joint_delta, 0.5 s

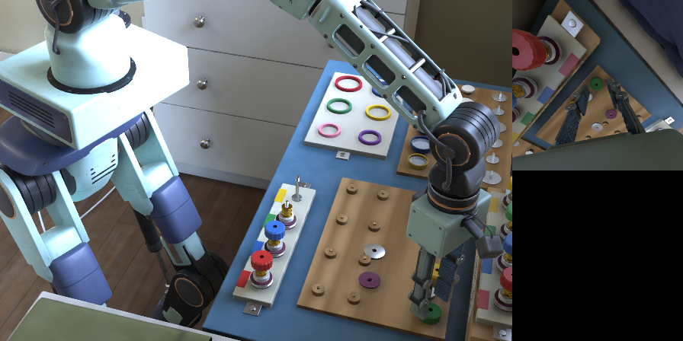R joints -4 62 -2 59 2 59 13, 682 39 58, 1 0 -100, -19 -98 -1, 41. Torso joints 373. Base. Camera 949 -699 873, -49 61 -62, 78 63 0

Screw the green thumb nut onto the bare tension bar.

R498520500495500485502500 B500500500
